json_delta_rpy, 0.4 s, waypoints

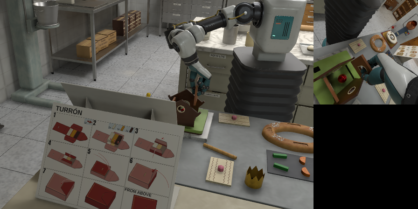R 360 -410 183, 7 -13 -99, -18 97 -14, 0, tips 14 39 124, 23 49 123, 5 55 126, -10 43 56, -22 41 51. Base. Camera 1551 -581 730, -89 1 -46, -2 100 5

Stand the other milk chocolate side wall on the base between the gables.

{"arm": {"position": {"x": 1.6, "y": 0.6, "z": -56.0}, "rotation": {"roll": -0.7, "pitch": -0.2, "yaw": -2.2}, "thumb": {"thumb_x": -3.4, "thumb_y": 11.3, "thumb_z": -4.1}, "index": {"index_x": -1.3, "index_y": -1.8, "index_z": -1.0}, "middle": {"middle_x": 0.0, "middle_y": -9.4, "middle_z": -4.9}, "ring": {"ring_x": -0.4, "ring_y": -0.6, "ring_z": -0.1}, "little": {"little_x": 0.5, "little_y": 0.0, "little_z": 0.0}}}
